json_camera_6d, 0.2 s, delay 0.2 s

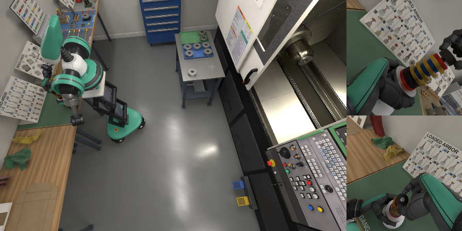R -1177 -240 1411, 23 66 72, -82 53 -23, 15, tips 14 26 124, 15 70 125, 7 44 65, -10 41 57, -21 40 52. L -1179 -195 1530, -43 -80 42, 90 -43 9, 64, tips 15 -10 124, 21 -88 125, 4 -89 126, -12 -93 122, -28 -90 109. Base. Camera 1361, -2 -43 -90
{"right": {"position": [-1.177, -0.240, 1.411], "rotation": [0.528, 0.536, -0.659, -0.818, 0.528, -0.226], "gripper": 0.015, "thumb": [0.014, 0.026, 0.124], "index": [0.015, 0.070, 0.125], "middle": [0.007, 0.044, 0.065], "ring": [-0.010, 0.041, 0.057], "little": [-0.021, 0.040, 0.052]}, "left": {"position": [-1.179, -0.195, 1.530], "rotation": [-0.111, -0.416, -0.903, 0.898, -0.432, 0.088], "gripper": 0.064, "thumb": [0.015, -0.010, 0.124], "index": [0.021, -0.088, 0.125], "middle": [0.004, -0.089, 0.126], "ring": [-0.012, -0.093, 0.122], "little": [-0.028, -0.090, 0.109]}, "base": [0.000, 0.000, 0.000]}

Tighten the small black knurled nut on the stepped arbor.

{"right": {"position": [-1.176, -0.238, 1.413], "rotation": [-0.215, 0.679, -0.702, -0.975, -0.183, 0.122], "gripper": 0.001, "thumb": [0.017, 0.042, 0.120], "index": [0.017, 0.051, 0.120], "middle": [0.007, 0.045, 0.063], "ring": [-0.011, 0.042, 0.056], "little": [-0.021, 0.040, 0.051]}, "left": {"position": [-1.179, -0.194, 1.529], "rotation": [-0.119, -0.416, -0.902, 0.897, -0.435, 0.083], "gripper": 0.049, "thumb": [0.019, -0.026, 0.122], "index": [0.021, -0.082, 0.126], "middle": [0.004, -0.087, 0.125], "ring": [-0.013, -0.090, 0.122], "little": [-0.026, -0.092, 0.108]}, "base": [0.000, 0.000, 0.000]}
